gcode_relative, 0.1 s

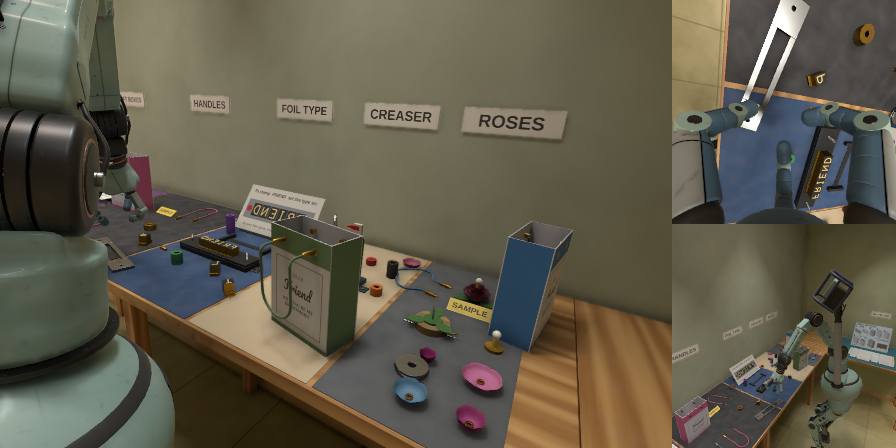R 297 455 113, 19 26 -94, 95 -30 11, 49, tips 0 -41 143, 26 15 134, -24 14 133. Base. Camera -151 -429 396, 82 49 -31, 53 -85 5

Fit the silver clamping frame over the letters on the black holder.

G91 G1 X-9.3 Y13.7 Z-5.6 A-0.6 B0.4 C0.8 S38.9
M100 (thumb) 0.0 3.9 -2.3
M100 (middle) 1.8 -1.6 -0.6
